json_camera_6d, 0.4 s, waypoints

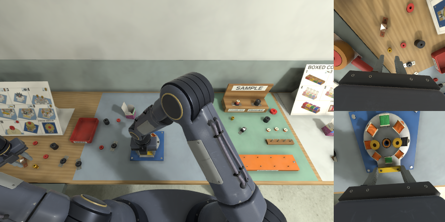R -101 203 782, 0 61 79, 100 0 0, 63. L -632 224 711, -1 61 79, 64 -60 47, 30. Base. Head 0 52. Camera 1591, 0 -61 -79
{"right": {"position": [-0.101, 0.203, 0.782], "rotation": [0.001, -0.790, 0.613, 1.000, 0.001, -0.001], "gripper": 0.063}, "left": {"position": [-0.632, 0.224, 0.711], "rotation": [-0.764, -0.512, 0.392, 0.645, -0.601, 0.472], "gripper": 0.030}, "base": [0.000, 0.000, 0.000], "head": [0.001, 0.908]}

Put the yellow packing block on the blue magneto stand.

{"right": {"position": [-0.101, 0.209, 0.789], "rotation": [-0.004, -0.792, 0.611, 1.000, -0.004, 0.001], "gripper": 0.054}, "left": {"position": [-0.632, 0.224, 0.711], "rotation": [-0.763, -0.513, 0.393, 0.646, -0.600, 0.471], "gripper": 0.030}, "base": [0.000, 0.000, 0.000], "head": [0.000, 0.908]}
